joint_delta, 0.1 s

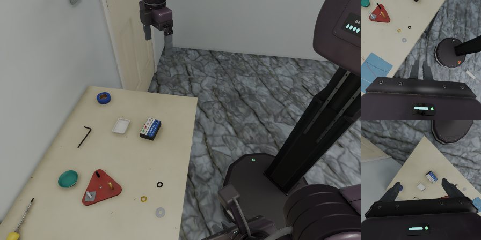R joints -17 122 4 104 -67 25 116, 420 -456 309, 0 0 -100, 0 100 0, 110. L joints 101 12 -133 54 -39 56 46, 615 69 222, -17 -45 -88, -96 28 4, 10. Torso joints 853. Camera 759 113 698, -40 -51 -76, -80 60 1

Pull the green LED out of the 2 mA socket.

R499499499500501498500500 L485500499483510509446500 T502
